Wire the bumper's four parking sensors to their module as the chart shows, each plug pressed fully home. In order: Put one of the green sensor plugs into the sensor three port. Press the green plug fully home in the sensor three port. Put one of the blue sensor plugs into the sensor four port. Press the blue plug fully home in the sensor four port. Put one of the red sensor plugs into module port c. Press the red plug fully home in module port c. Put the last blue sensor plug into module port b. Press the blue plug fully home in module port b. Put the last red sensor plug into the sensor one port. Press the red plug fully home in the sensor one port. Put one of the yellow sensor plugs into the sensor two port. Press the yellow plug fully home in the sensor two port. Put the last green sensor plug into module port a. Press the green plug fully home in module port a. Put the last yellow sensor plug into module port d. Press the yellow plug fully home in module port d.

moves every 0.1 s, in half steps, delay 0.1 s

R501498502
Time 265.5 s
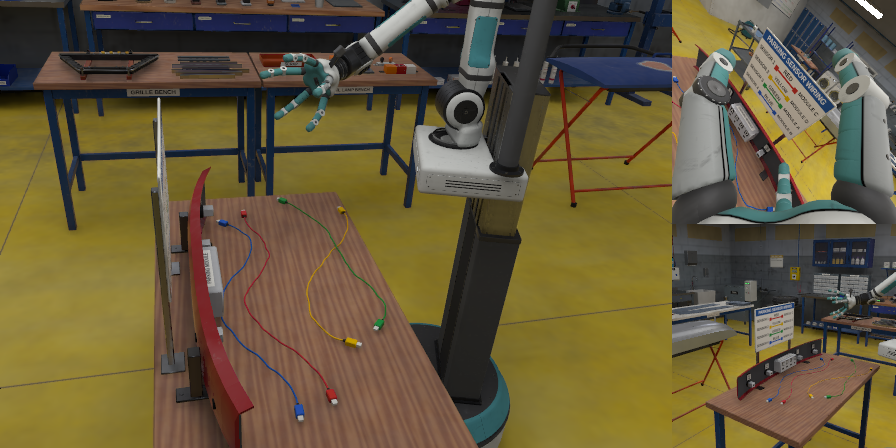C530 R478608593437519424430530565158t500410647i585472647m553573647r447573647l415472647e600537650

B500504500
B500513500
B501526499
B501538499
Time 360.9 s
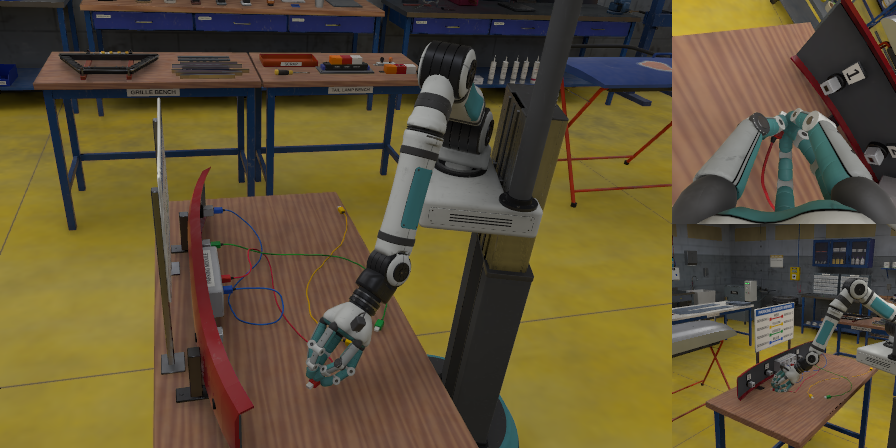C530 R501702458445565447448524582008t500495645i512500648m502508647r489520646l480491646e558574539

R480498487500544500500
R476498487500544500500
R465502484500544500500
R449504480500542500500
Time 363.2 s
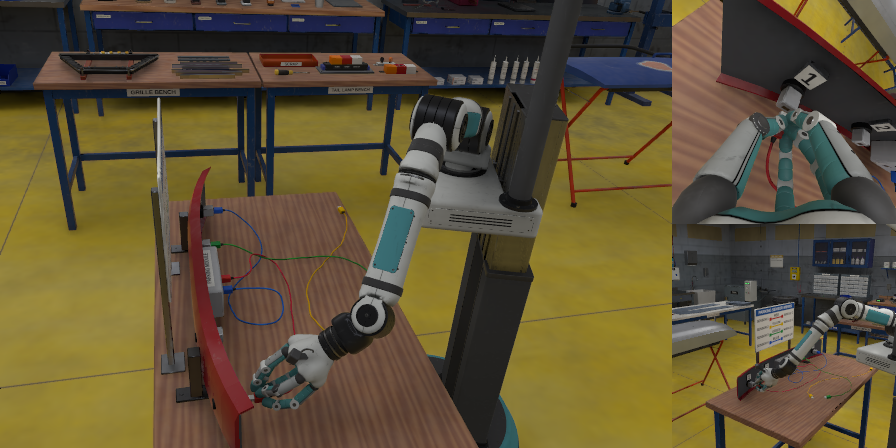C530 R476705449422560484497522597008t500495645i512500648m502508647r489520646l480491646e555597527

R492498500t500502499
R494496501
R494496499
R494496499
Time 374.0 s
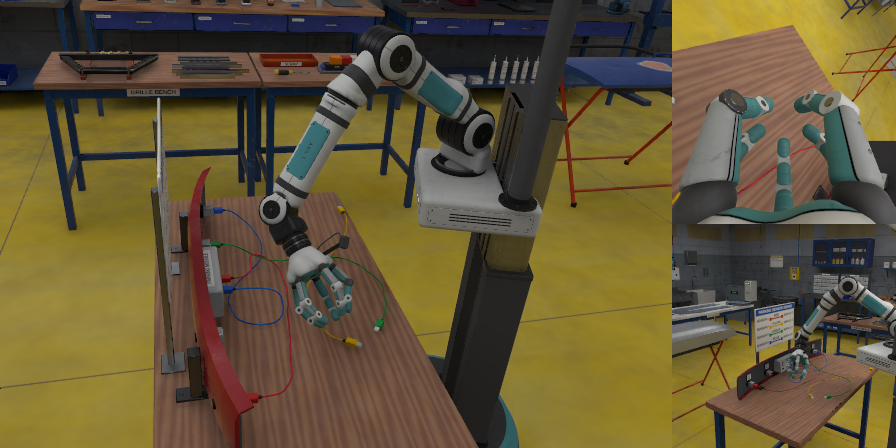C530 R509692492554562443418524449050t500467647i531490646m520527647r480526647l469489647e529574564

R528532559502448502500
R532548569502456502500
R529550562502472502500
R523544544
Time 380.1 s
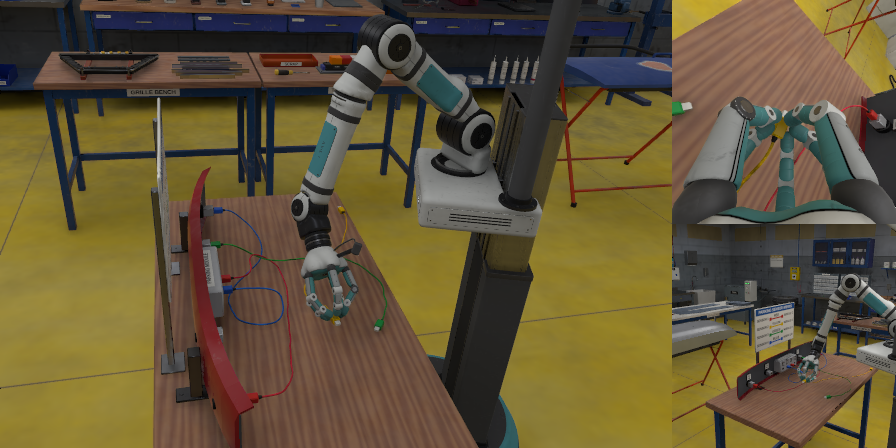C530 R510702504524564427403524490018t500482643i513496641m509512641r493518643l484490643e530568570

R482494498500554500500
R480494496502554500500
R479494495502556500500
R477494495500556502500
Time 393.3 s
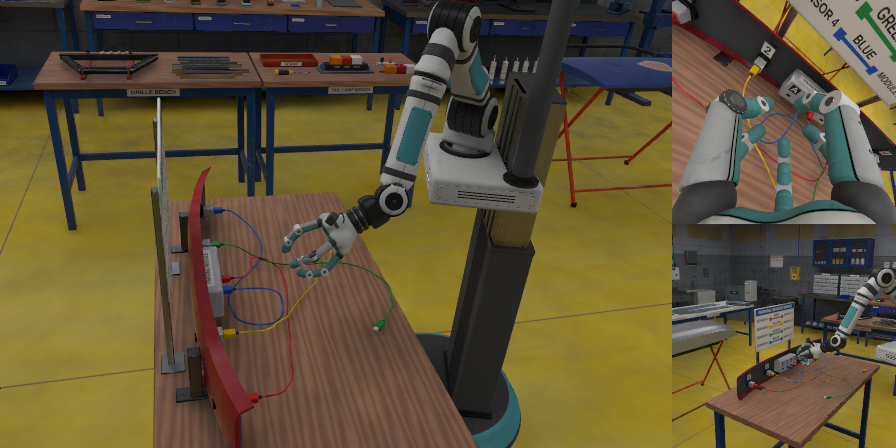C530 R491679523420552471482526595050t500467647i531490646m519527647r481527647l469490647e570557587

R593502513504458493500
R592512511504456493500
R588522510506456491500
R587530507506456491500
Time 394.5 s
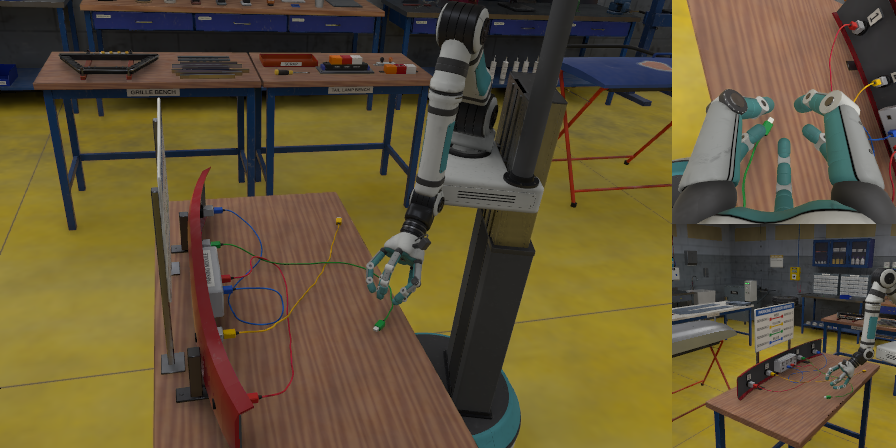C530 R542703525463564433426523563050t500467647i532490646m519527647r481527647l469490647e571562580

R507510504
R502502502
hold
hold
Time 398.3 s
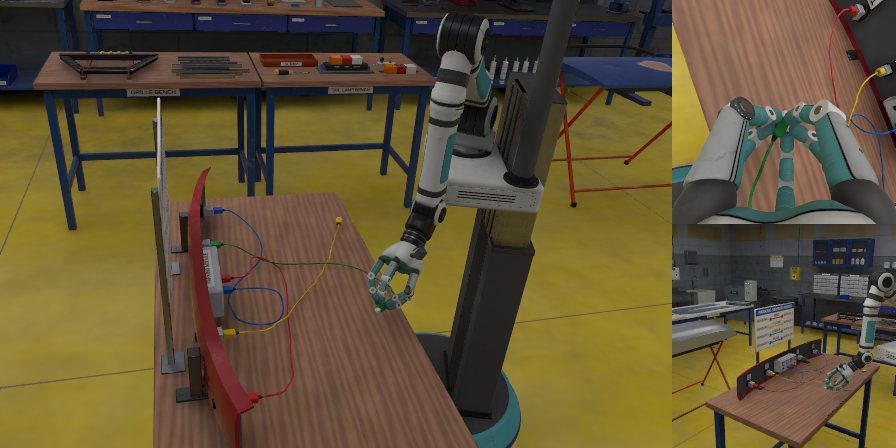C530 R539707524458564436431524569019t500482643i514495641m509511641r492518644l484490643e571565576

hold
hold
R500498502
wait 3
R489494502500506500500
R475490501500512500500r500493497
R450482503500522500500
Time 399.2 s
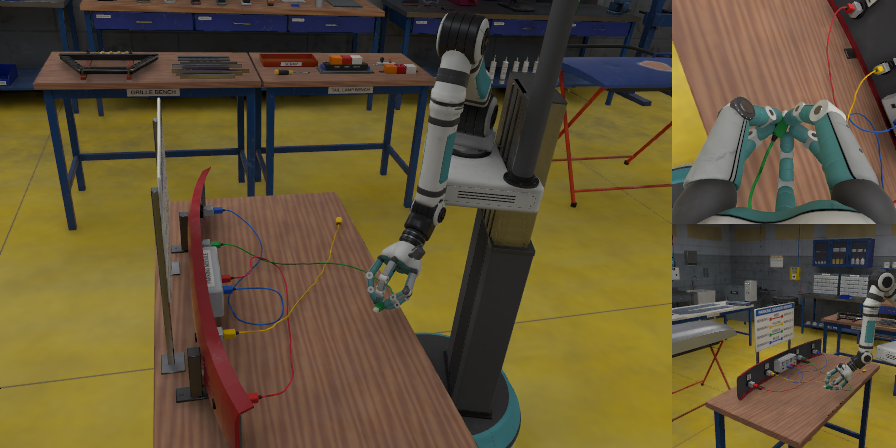C530 R537706524456564437433524571018t500482643i514495641m509511641r492518644l484490643e571565577

R423476505500534500500
R405476505500542500500
R398480506502546500500
R394486505502546500500
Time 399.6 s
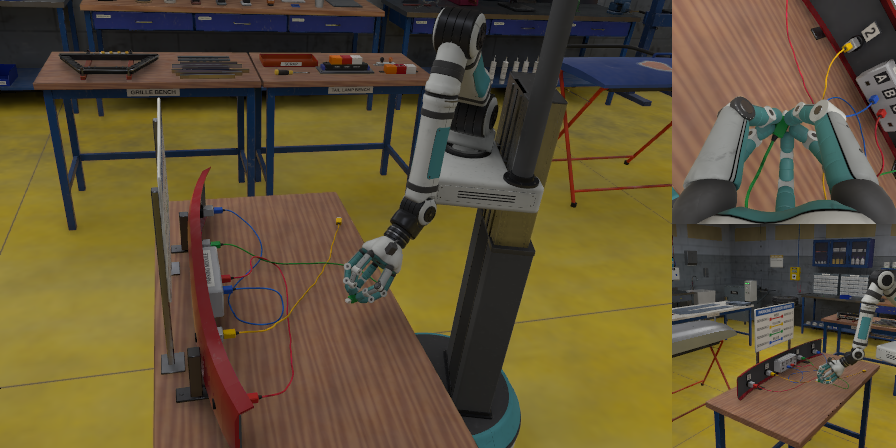C530 R520702525442565450454524585018t500482643i514495641m509511641r492518643l484490643e570563580

R390492506500544498500
R386496505500540498500
R385500503502536500500
R382506498502530500500
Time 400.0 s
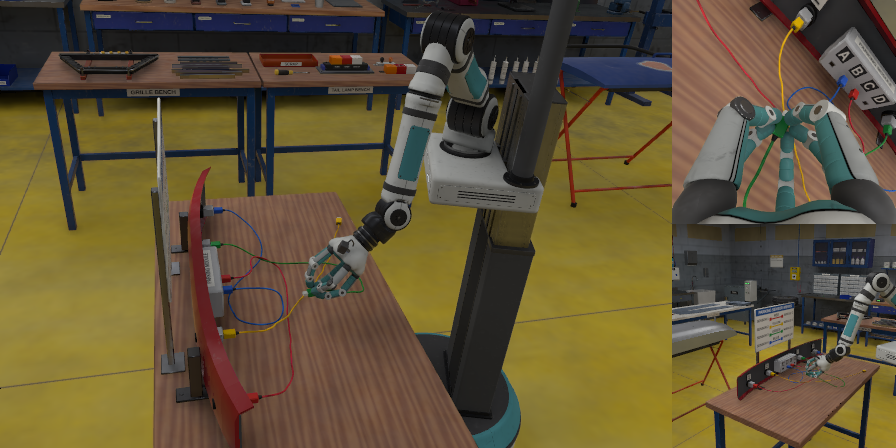C530 R495701526430566471482524596018t500482643i514495641m509511641r492518643l484490643e564566580

R382512494500524500500
R389516491500514502500
R402516490500508502500
R426512491
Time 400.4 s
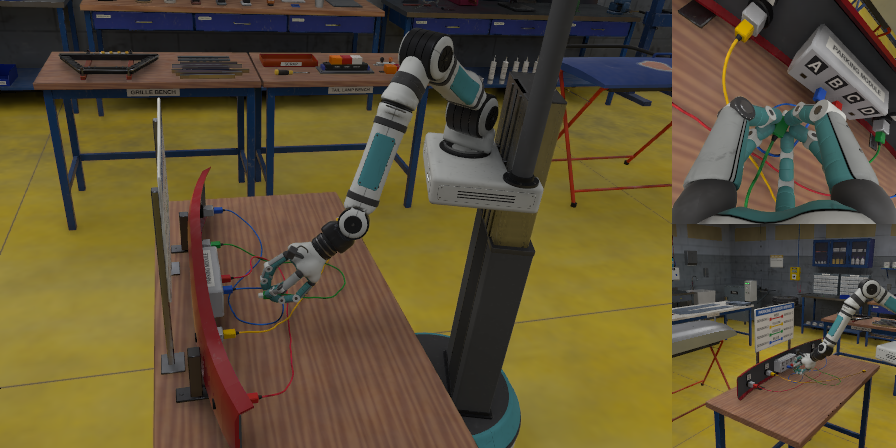C530 R470704524427566482497523597018t500482643i514495641m509511641r492518643l484490643e553576578

R450508493
R470506495t500503499i498501499m498498499r501492497l505507497
R482504496
R492500498t500502500l505507497
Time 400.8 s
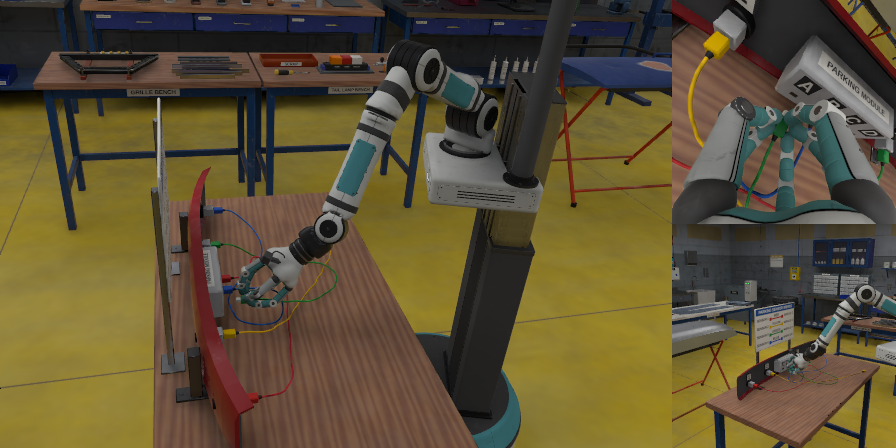C530 R460706522427566483498523597016t500484642i513496641m508511641r493518643l485490643e547582578

Rt500501500i498501500m499499500r500491497l505507497
R502498502m499499500
Rt500501500m499498500l505507497
Rt500501500r500491497l506507497
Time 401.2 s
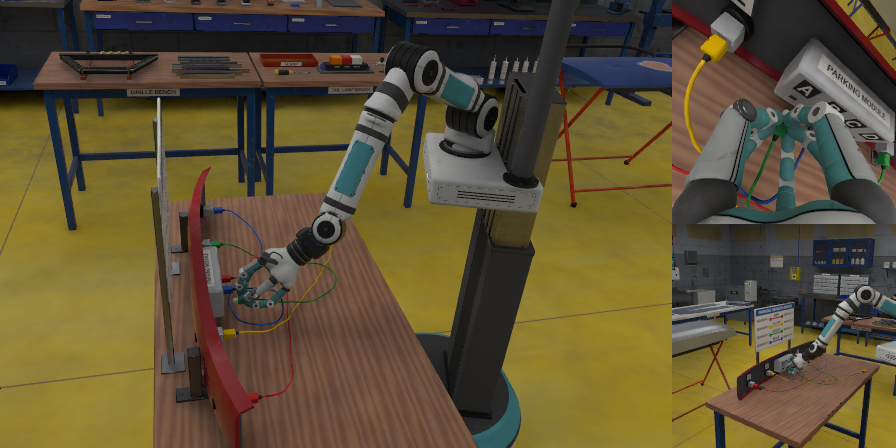C530 R459707522427566483498523597014t500485642i512496641m507510641r494518643l485490643e546583578

Rt500501500i499501499r500490497
Rt500501500i498501499m499498499r501490497
Rt500502500
Rm498498499l506508497
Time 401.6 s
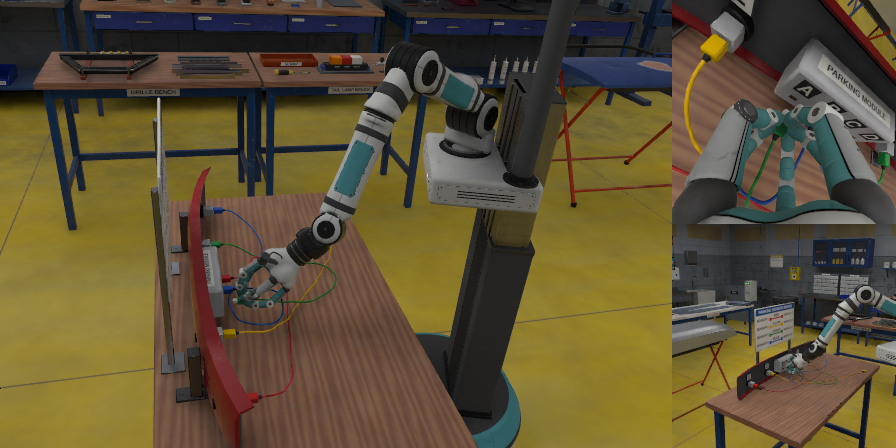C530 R459707522427566482498523597013t500486642i511496641m507509641r494517644l486490643e546583578

Ri498501499m498497499r501490496
Rt500502499i497501499r501489496l507508496
hold
Rt500502499m498497498
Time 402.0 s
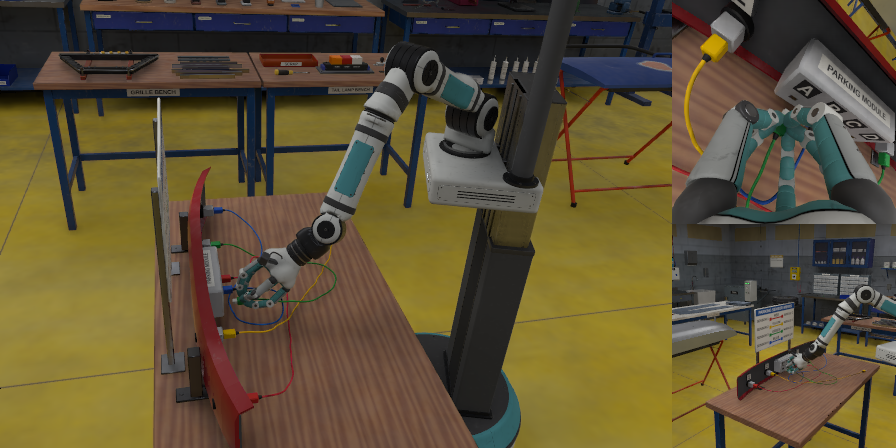C530 R459707522427566482498523597012t500487643i511496641m506509642r495517644l486490644e546583578

R503496503l507509496
Rt500502499
hold
Ri497501499m498496498l508509495
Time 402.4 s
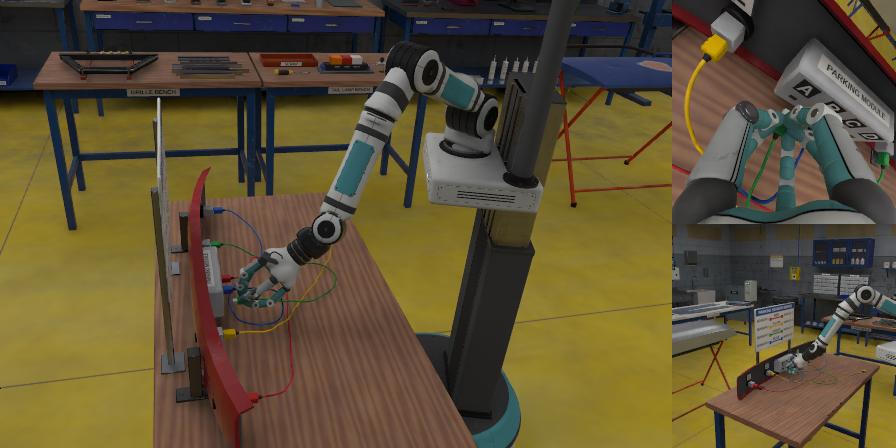C530 R459707522427566482498523597012t500487643i510496641m506509642r495517644l486490644e546583578

Rt500502499
Rt500502500i498501499m498497499r501490496l506508496
Rt500501500i499501500m499498499r500490497
Rm499498499r500491497l505508497
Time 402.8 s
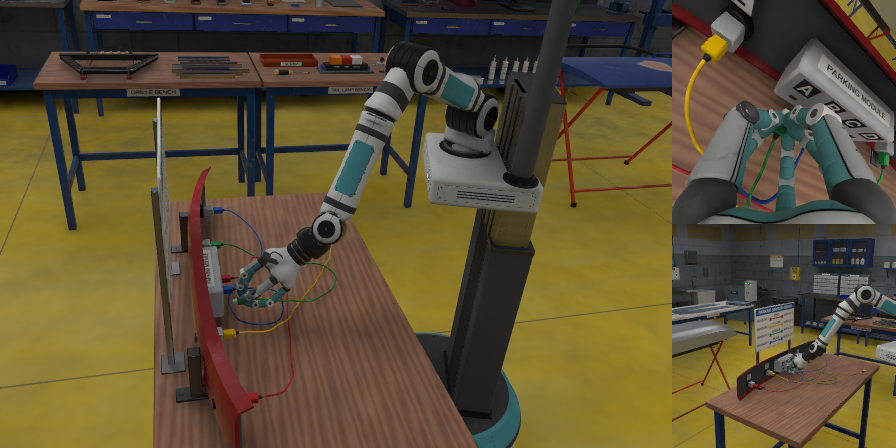C530 R459707522427566482498523597012t500487643i510496642m506509642r495517644l486490644e546583578

Rm499498499
Rt500501500
Ri499501500
hold
Rm499498500
hold
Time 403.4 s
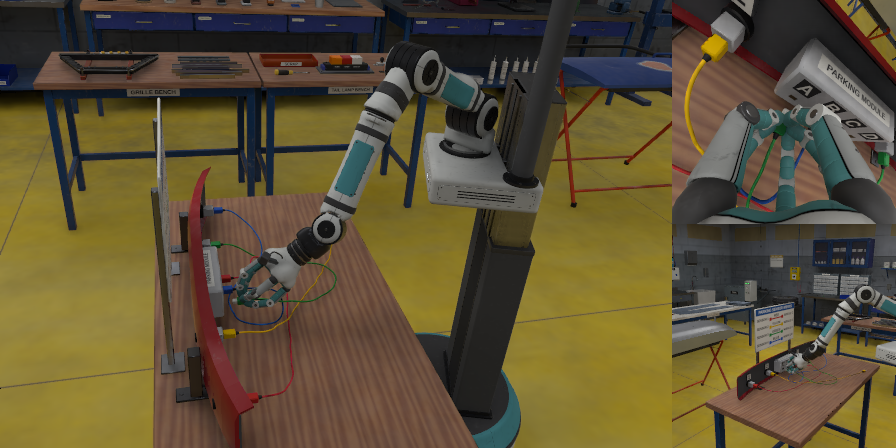C530 R459707522427566482498523597012t500487644i511496643m506509642r495517645l486490645e546583578

hold
Rm499498499
hold
R496498501500498502500
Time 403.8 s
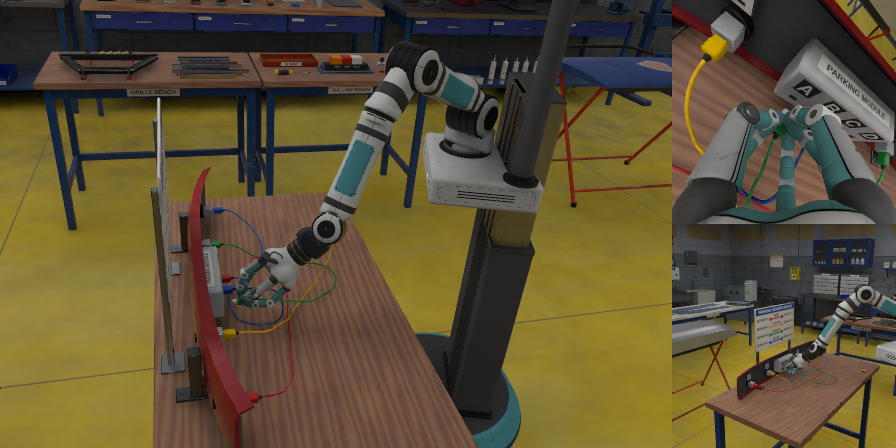C530 R459707522427566482498523597012t500487644i511496643m506509643r495517645l486490645e546583578

R490498500499496504500
R485500501499496506500
R485498501497496505500
R488498499
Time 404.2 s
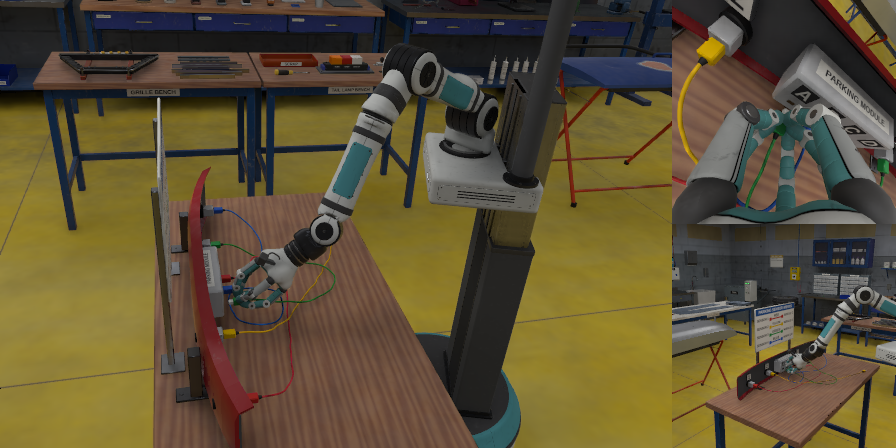C530 R456707522425563480494524597012t500487644i511496643m506509643r495517645l486490645e545585578

R490496500500498502500
R494496499
R494498499
R494498499
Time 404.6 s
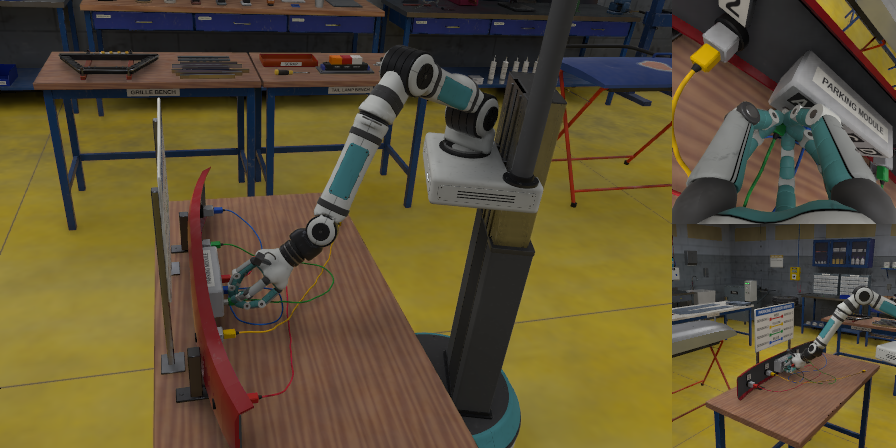C530 R454707521425562479493524597012t500487644i511496643m506509643r495517645l486490645e544586578

R496498501
R496496501
R496496501
hold
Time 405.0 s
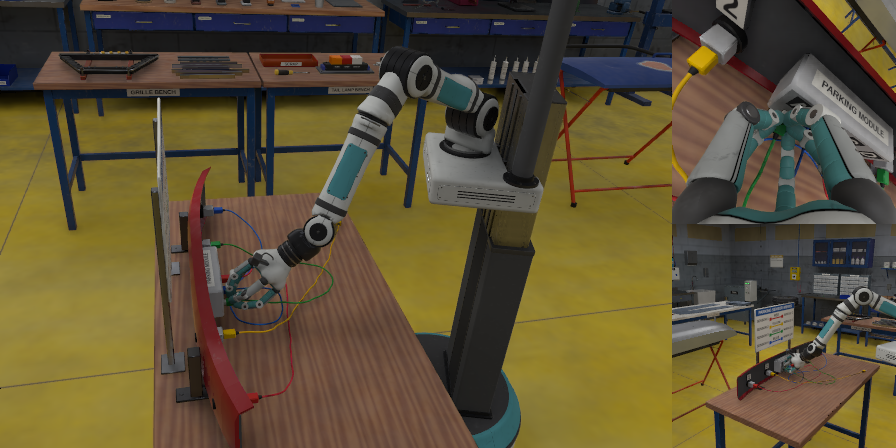C530 R452707521425562479493524597012t500487644i511496643m506509643r495517645l486490645e544586578

R500498502
hold
hold
Rl506508497
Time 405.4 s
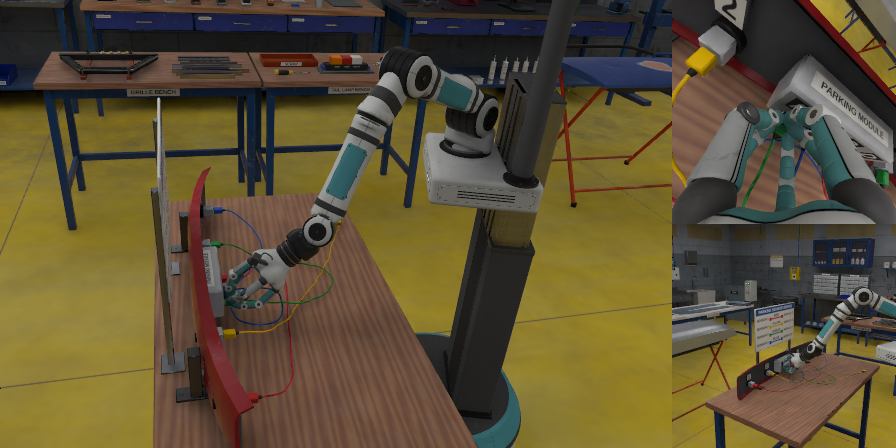C530 R452707521425562479493524597012t500487644i511496643m506509643r495517645l486490645e543587578

hold
hold
R498496502
R494494501
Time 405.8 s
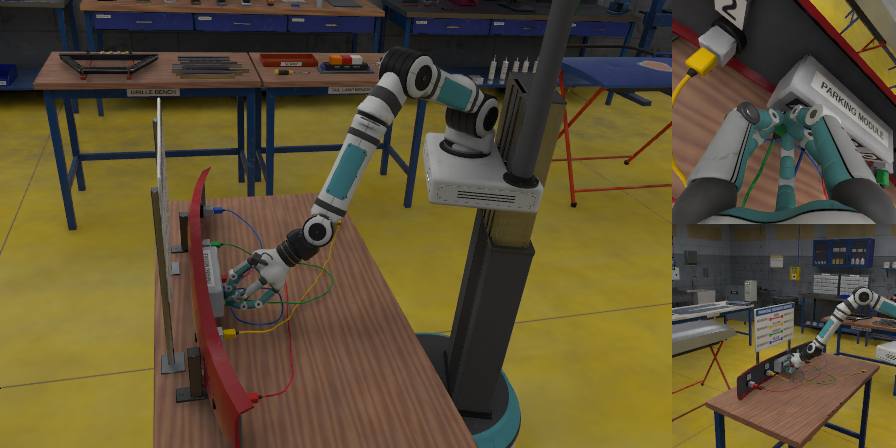C530 R452707521425563479493524597012t500487644i511496643m506509643r495517645l486490645e543587578

hold
Rt500498501i503499501m502502501r497494499l501506499
R496498501
Rt500499501
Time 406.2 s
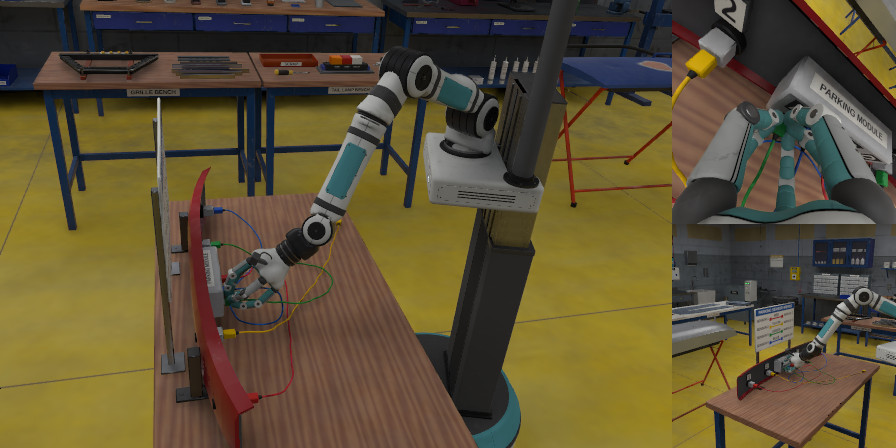C530 R452706520425563479493524597014t500486644i512496643m507510644r494517645l485490645e543587579

Rt500503499i498501499m498497498r501491497l507507497
Ri496502498r502490496l508508496
hold
R498496502498502508500t500500499i499501499m500499499r501492497l506506497
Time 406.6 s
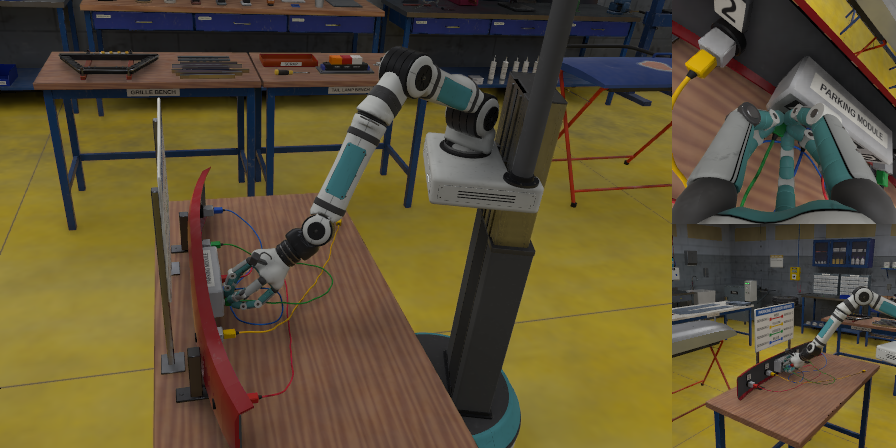C530 R452706520425563479493524597012t500487644i512496643m506509643r494517645l485490646e543587579

R498496502496502520500t500493501i506498501m504505501r497498499l499503499
R500496502494502527500t500486502i514496503m509512503r492505500l490500500
R500492500491500531500t500484502i516495503m511515503r490508501l487499501
R504492501491500533500t500489502m508511503r490507502l488500502
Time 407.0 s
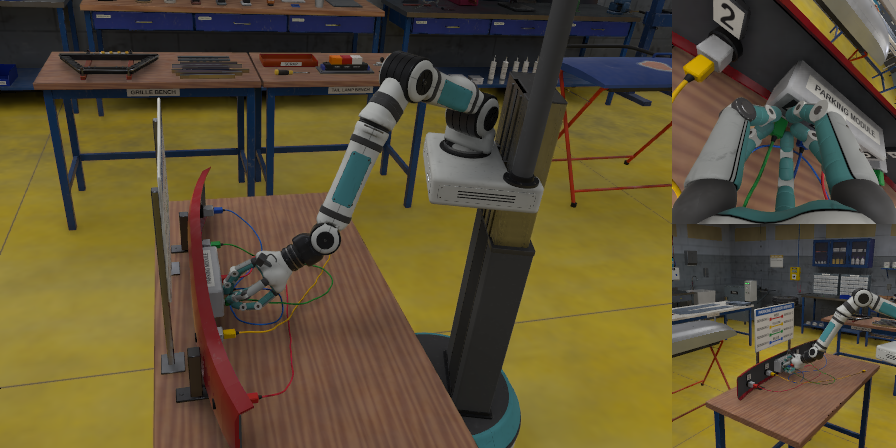C530 R451705520416549477490527596032t500475646i520494644m513518645r488521645l478490645e544590576

R510490502491502531500i510497502r492505501l491501501
R514492503492502525500i509497503r497501501l497501501
R517496506496500516500i504499502l500501500
R521500509t500504500i498501501m498497500r502497500l504501500
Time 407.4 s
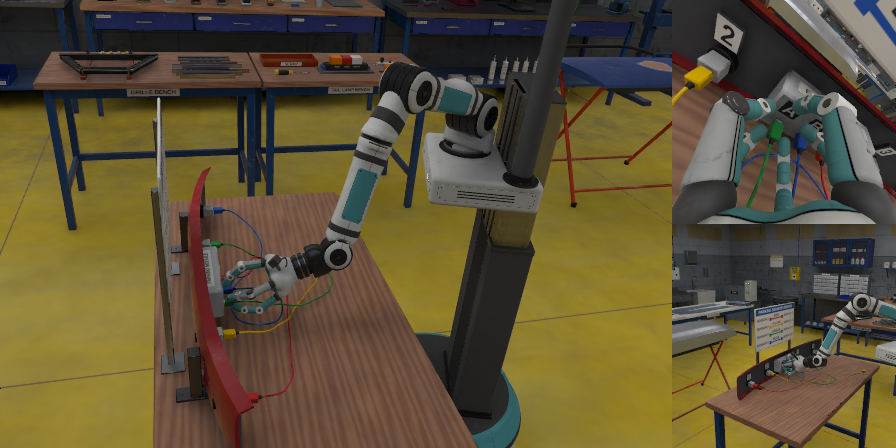C530 R453704521409533476486529595044t500470647i530490647m517524647r481525647l471491647e544594574

R523502509500500502500t500505500i495502500r504495500l505502500
R519504506t500506500i494502500m497496500l505502500
R511504505t500505500i494502500m497496500r504496500l505502500
R503504503t500506500i494502500m497496500r504495500l506502500
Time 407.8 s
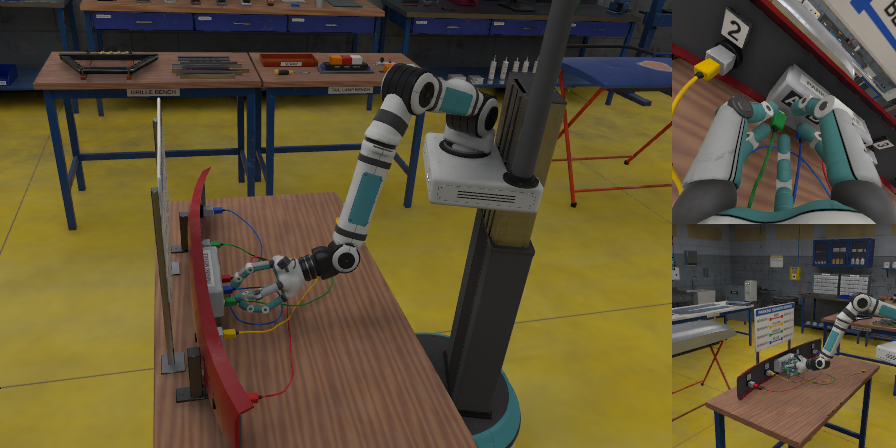C530 R457705522408531476485529594034t500476647i525492647m515521647r485521647l475492647e545594572

R502504502i494502500m497496500r503495500l506501500
Rt500504498i494502497m497495497r503495497l506501497
R504502501t500501500i498500500m499499500r501498500l502500500
R502502500i499500500m500499500
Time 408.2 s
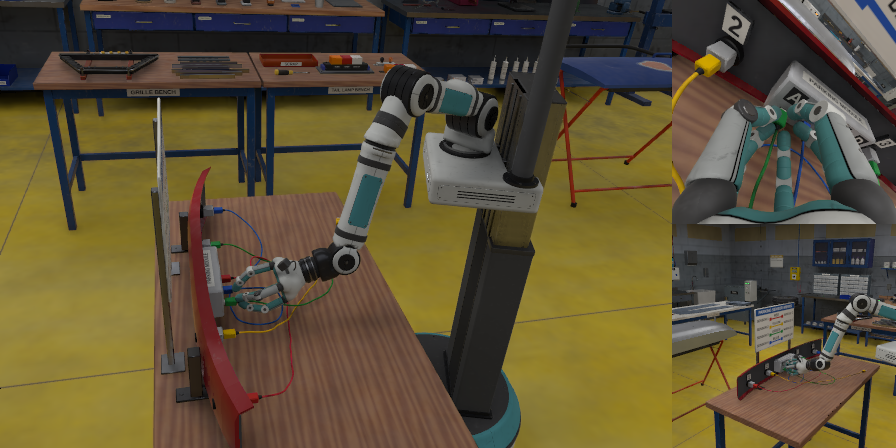C530 R457706522408531476485529594022t500481646i518494646m511516646r489515646l482494646e545595572

R498500500m500500501r500501501l499500501
R492498500
R490496500
R486494497
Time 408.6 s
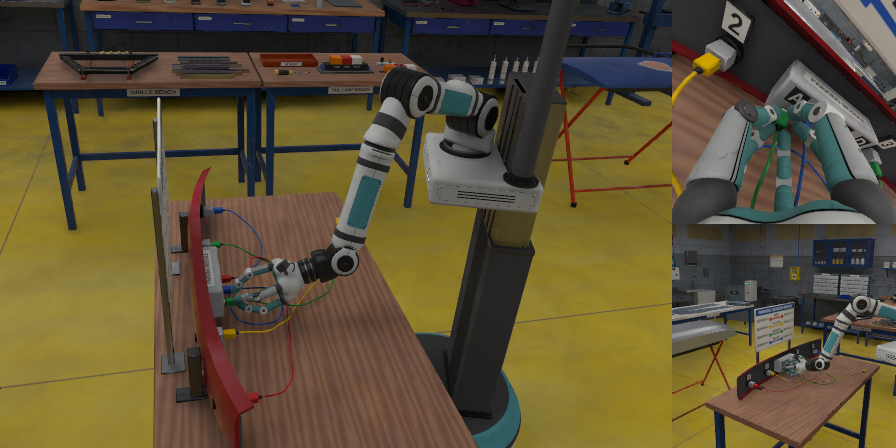C530 R456707522408532476485529595023t500481647i518494647m511516646r489516646l482494647e544596572

R482492496
R477492495l501500500
R473492494
R472494496r501499501
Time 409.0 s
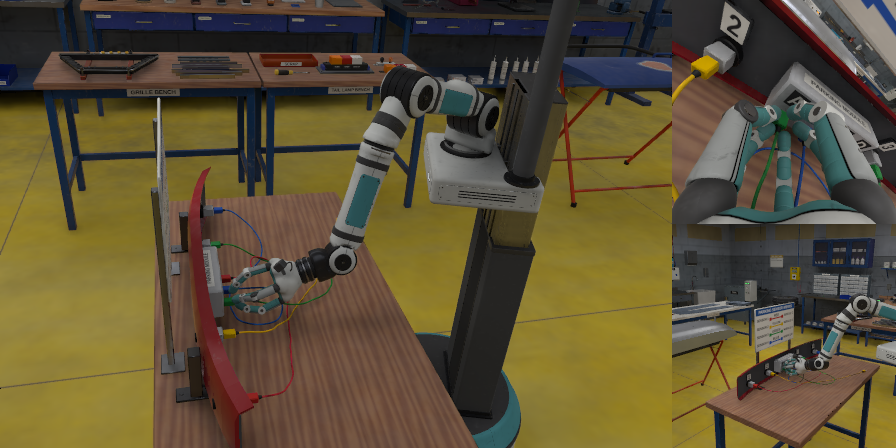C530 R455706521409533476486529595023t500481647i518494647m511515646r489516646l482494646e544596572

R468492495
R467492492
R467492492
Rl500501501
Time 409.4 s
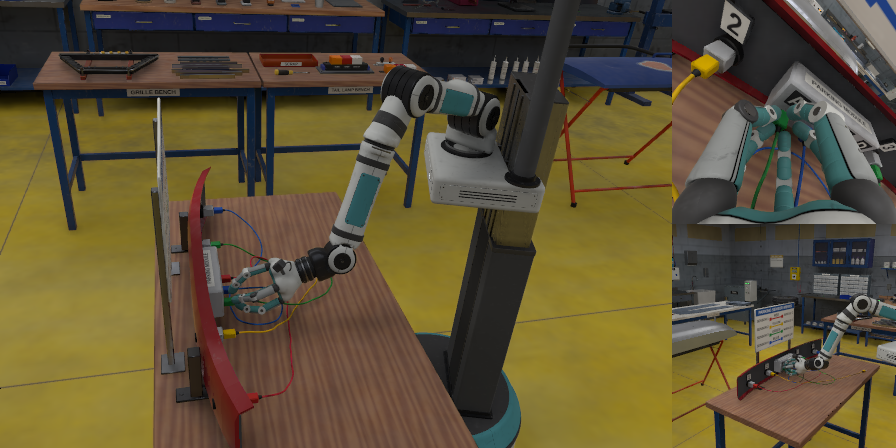C530 R455706521409534476486528595023t500481647i518494647m511515646r489516646l482494646e544596573

Rr500499502
Rl500501502
R472492496
R482494498
R492494500
R501496504r500499502
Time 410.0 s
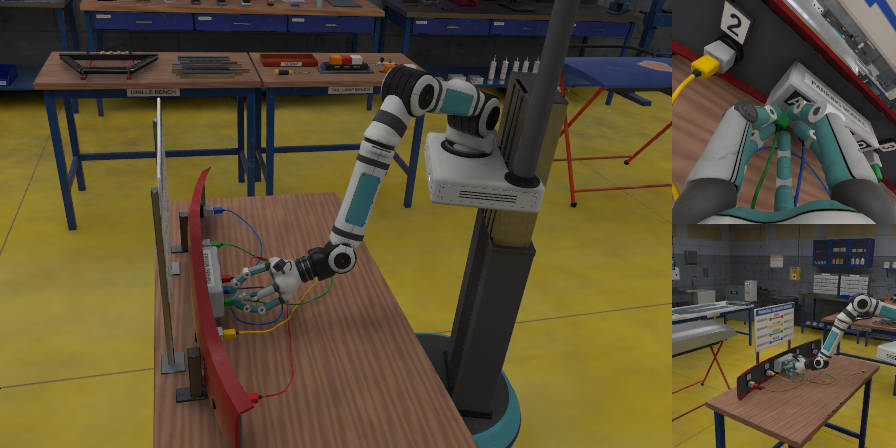C530 R455706521409534476486528595023t500481647i518494647m511515646r488516647l482494647e544596573

R509492506498500502500t500497500i503499500m502502500r499501501l498500501
R517482506501500496500t500494500i506498500m504505500r497505501l494498500
R524470501502500490500t500491500i509497500m506508500r495508499l491497499
R525462497503500486500t500489500i510497500m506509501r493510499l489496499
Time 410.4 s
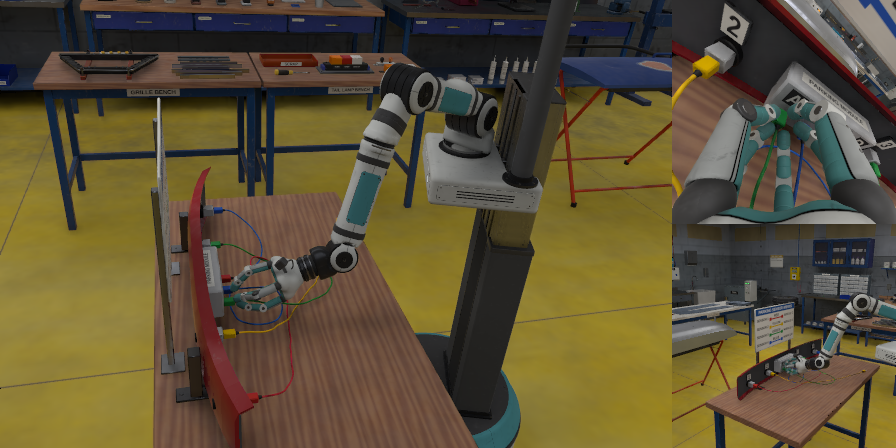C530 R457704522409535476486529595030t500477647i522493647m514518646r487518648l478493648e546590573

R521458499504502484500i508497500m505507500
R519456506504506482500r497505499
R525458524504516482500
R536464551503528486500
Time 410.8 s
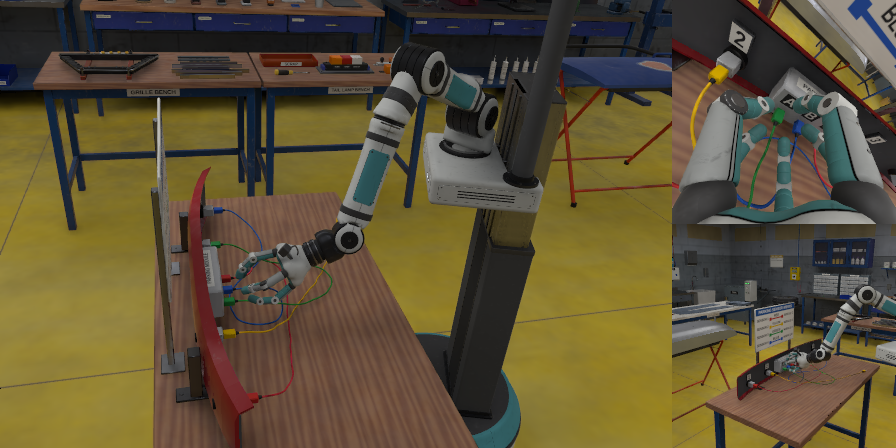C530 R462696522414546480493528596049t500467647i530490647m519526646r481526647l469490647e552579577

R547472574502540490500
R550480585502546492500
R550486589499550494500
R547490593499552496500
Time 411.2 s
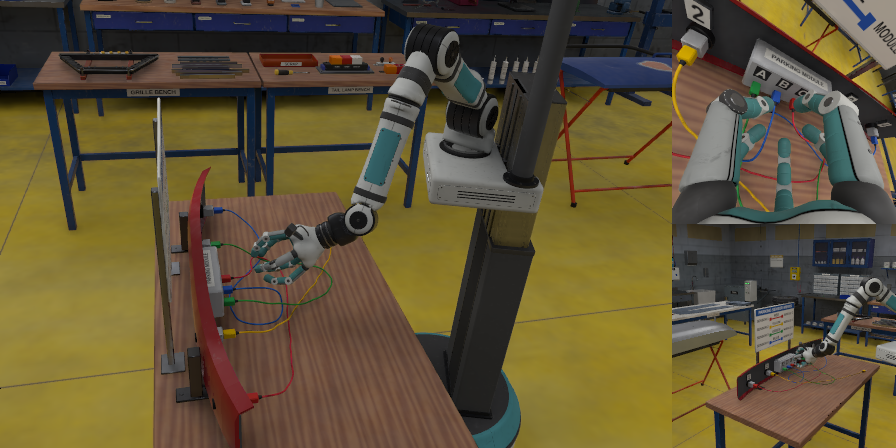C530 R470691536415552502518526595050t500467647i531490647m519526646r481527646l469490647e557572579

R545492592501552496500
R540492593501552496500
R540494593499552496500
R540496595499552496500
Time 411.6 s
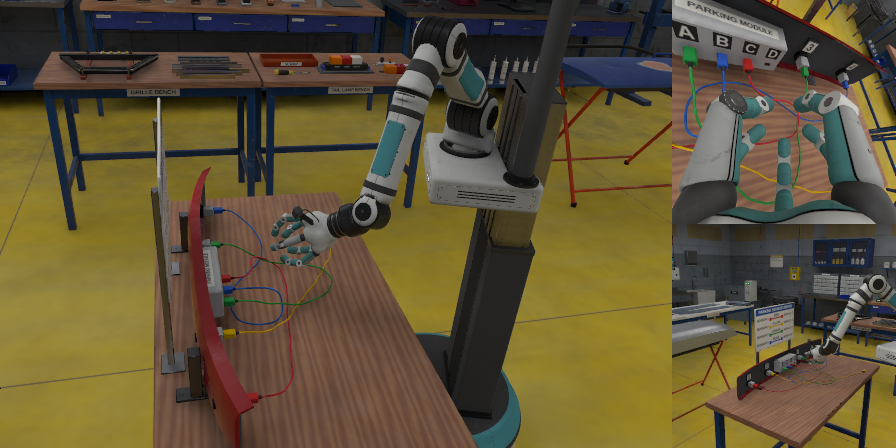C530 R479690556423555532552526581050t500467647i531490647m519526646r481527646l469490647e560568580

R538498597499552496500
R536500596498552498500
R535502598497552497500
R535502600497552497500
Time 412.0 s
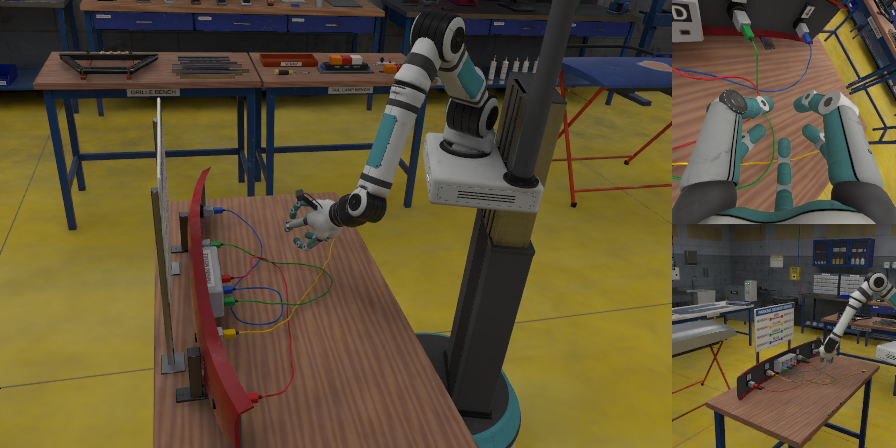C530 R488690576441558556579525556050t500467647i531490647m519526646r481527646l469490647e558566584

R535504600497550497500
R536508603498548498500
R536512604498546498500
R536514604496544499500
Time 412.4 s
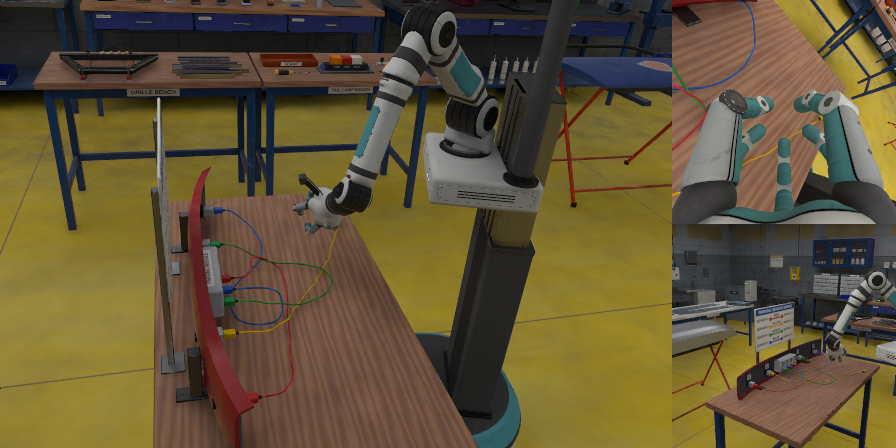C530 R496691598466561571594525523050t500467647i531490647m519526646r481527646l469490647e554565590

R537518607496542499500
R538524611496538499500
R538532611498530500500
R537542607498518500500
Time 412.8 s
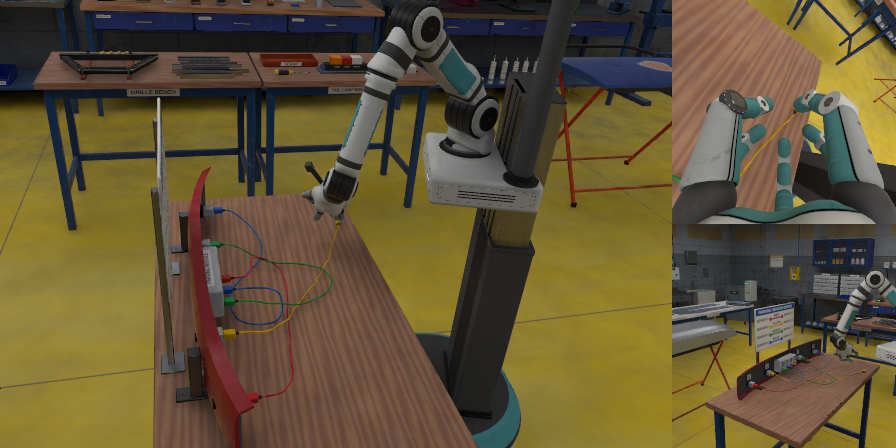C530 R504696621490564576597524493050t500467647i531490647m519526646r481527646l469490647e547564599

R535544592500510500500
R528536566
R518526539
R510514519
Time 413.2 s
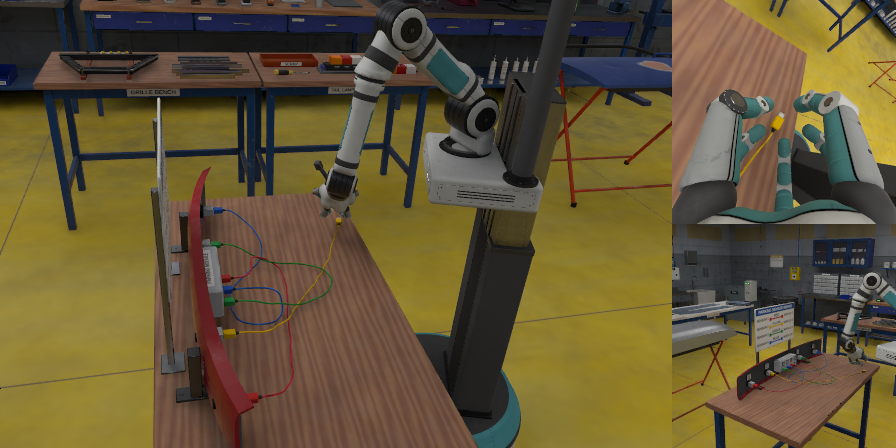C530 R511705640498564577596524483050t500467647i531490647m519526646r481527646l469490647e540567606

R506506508
hold
hold
R500498502
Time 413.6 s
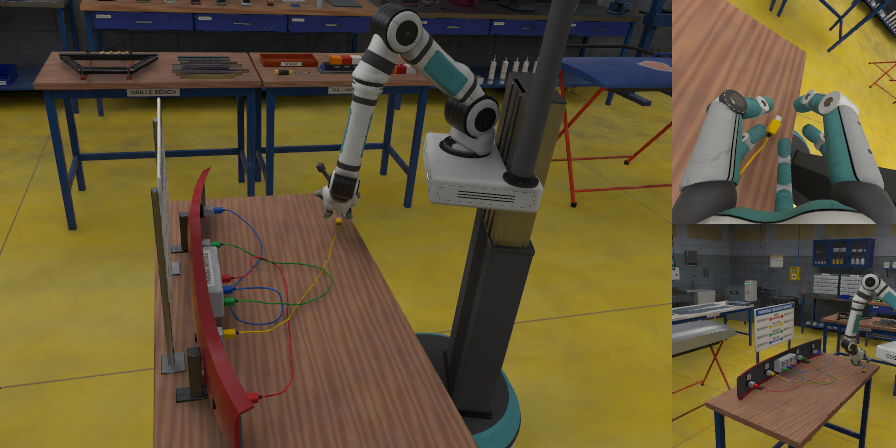C530 R513707643498564577596524483050t500467647i531490647m519526646r481527646l469490647e538569606

hold
hold
hold
R506506510500506500500
R511518517500510500500
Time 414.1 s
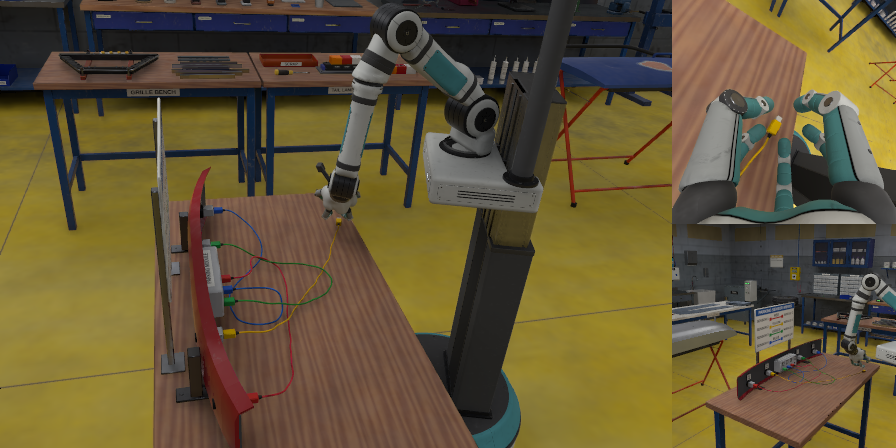C530 R512707643498564577596524483050t500467647i531490647m519526646r481527646l469490647e538569606

R512532521498510500500
R512542519498508500500
R509540514
R505532507
